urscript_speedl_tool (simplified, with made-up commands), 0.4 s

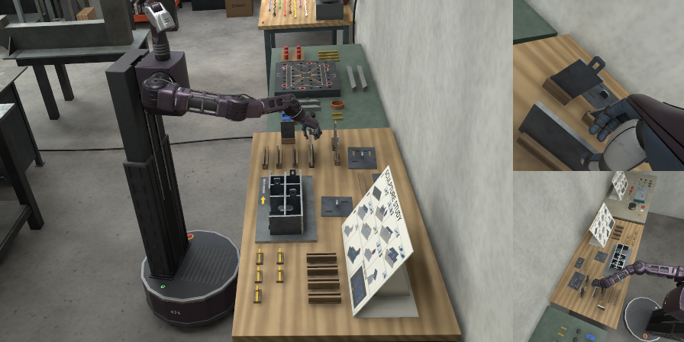R 155 1135 1931, 0 100 0, 100 0 -5, 22, tips 13 22 104, 20 56 105, 5 57 105, -8 34 55, -18 33 50. Base. Camera 1246, -4 56 83, 100 7 0

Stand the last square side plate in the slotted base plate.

speedl(in_tool([0.002, 0.000, 0.024, 0.00, 0.00, 0.00]), a=5)
rq_move(185)
set_thumb([0.000, 0.000, 0.000])
set_index([0.000, 0.000, 0.000])
set_middle([0.000, 0.000, 0.000])
set_ring([0.000, 0.000, 0.000])
set_little([0.000, 0.000, 0.000])
set_base([0.000, 0.000, 0.000])
